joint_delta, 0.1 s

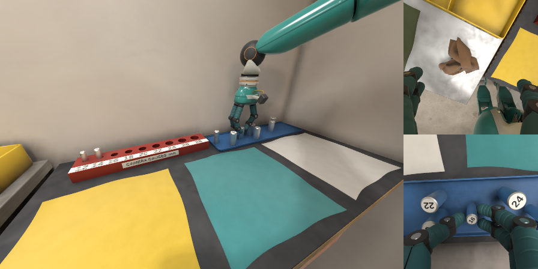R joints 70 96 -84 97 100 -65 -54, 386 -506 889, 0 0 -100, 37 93 0, 16, tips 0 -17 145, 12 17 146, -12 17 146. L joints 95 68 -55 101 -73 108 -31, 425 224 1142, 0 0 -100, 0 -100 0, 126, tips 0 75 145, 12 -74 147, -12 -74 147. Torso joints 487. Base. Head -46 25. Camera 172 -66 1077, 63 -65 -42, -72 -70 0

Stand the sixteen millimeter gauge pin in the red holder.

R497498499499498505501502t500498501i500501501m500501501 B500500500
